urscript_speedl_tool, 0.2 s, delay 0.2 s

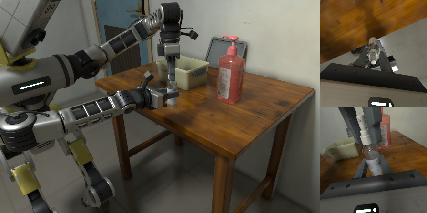R 24 367 786, 73 17 66, 67 0 -74, 35. L 25 302 787, 0 100 -1, 8 -1 -100, 34. Camera 482, -2 48 88, 100 5 0

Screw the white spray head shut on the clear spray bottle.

speedl(in_tool([0.000, 0.000, 0.000, 0.00, 0.00, 0.00]), a=5) # right
rq_move(255) # right
speedl(in_tool([0.002, 0.001, -0.001, -0.01, 0.00, -1.96]), a=5) # left
rq_move(176) # left
